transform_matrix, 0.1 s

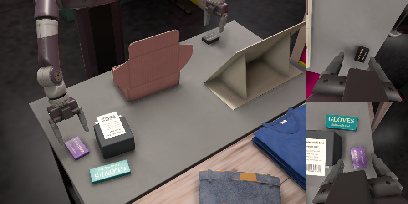R 635 -372 80, 42 6 -91, 15 -99 0, 86. L 320 421 106, 2 -3 -100, -95 -30 -1, 78. Base. Camera 1474 -463 1029, -64 31 -71, 45 90 -1
right matrix: 0.896 0.154 0.416 0.635 0.140 -0.988 0.064 -0.372 0.421 0.001 -0.907 0.080; gripper: 0.086
left matrix: 0.299 -0.954 0.017 0.320 -0.954 -0.299 -0.030 0.421 0.034 -0.007 -0.999 0.106; gripper: 0.078
base: 0.000 0.000 0.000

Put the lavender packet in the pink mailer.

right matrix: 0.885 0.167 0.435 0.640 0.155 -0.986 0.062 -0.373 0.439 0.013 -0.898 0.078
left matrix: 0.173 -0.985 -0.007 0.292 -0.985 -0.173 -0.010 0.435 0.009 0.009 -1.000 0.073
